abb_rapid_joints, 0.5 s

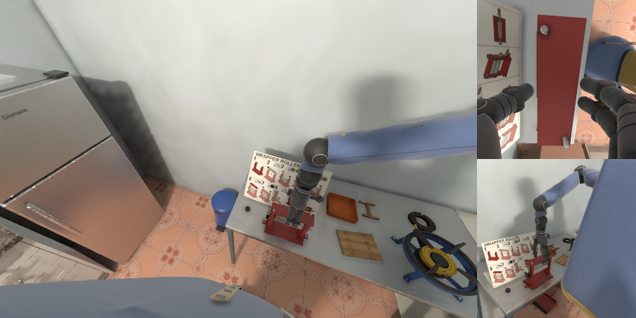R joints 100 25 -119 125 -65 -5 4, 553 -65 188, -3 -1 -100, -100 -4 3, 65, tips 0 -45 176, 15 43 178, -15 43 178. Torso joints 879. Camera 133 27 878, 66 28 -70, 38 -92 0
MoveAbsJ [99.7,24.7,-119.1,124.6,-65.0,-4.9,4.1], vmax, fine, tool0;
g_MoveTo 65.3;
Set_thumb [0.0,-44.7,176.2];
Set_index [15.2,43.0,178.2];
Set_middle [-15.2,43.4,177.9];
Set_torso [879.2];

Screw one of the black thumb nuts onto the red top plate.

MoveAbsJ [103.2,23.7,-116.3,127.2,-66.2,-3.9,3.3], vmax, fine, tool0;
g_MoveTo 43.2;
Set_thumb [0.0,-32.7,176.2];
Set_index [15.2,30.8,178.2];
Set_middle [-15.2,31.4,177.9];
